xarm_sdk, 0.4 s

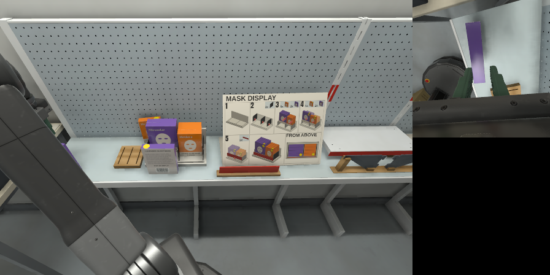R 652 106 191, 0 -1 -100, 73 -68 1, 29. Base. Head -36 42. Camera -100 -48 653, 60 -44 -67, -59 -81 0
arm.set_servo_cartesian([651.5, 105.9, 190.5, 179.4, 0.3, 46.8])
arm.set_gripper_position(222)
base.move(0.0, 0.0, 0.0)
head.move(-36.0, 42.3)

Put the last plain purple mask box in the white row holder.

arm.set_servo_cartesian([660.1, 124.1, 190.9, 180.0, 0.4, 46.4])
base.move(0.1, -0.1, 0.0)
